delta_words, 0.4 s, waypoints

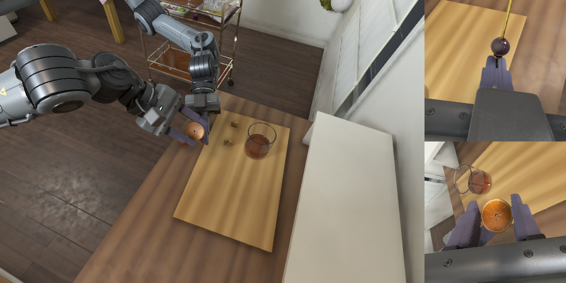R -15 391 321, 73 68 3, -47 53 -70, 42. L 6 485 373, 4 50 -87, -97 21 7, 1. Camera 582, 5 80 60, 100 -6 0

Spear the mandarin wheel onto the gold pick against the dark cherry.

R right 2 down 7 away 3 tipaway 0 close 2 L right 0 close 1
